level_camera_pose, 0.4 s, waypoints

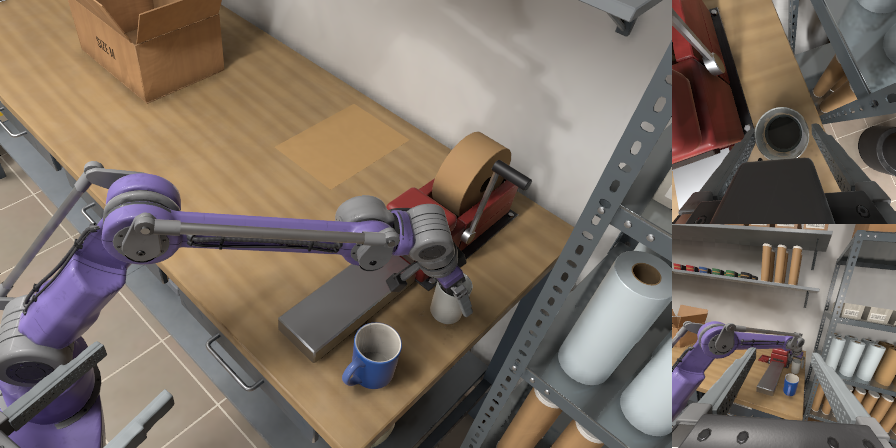R -167 517 271, 56 7 82, 83 -5 -56, 80. L 268 888 662, 37 91 21, 50 -1 -87, 80. Camera 954, 4 73 68, 100 -6 0
R458629318556507582583495444080 L567722416537591521550499413080

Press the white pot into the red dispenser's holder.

L568726416
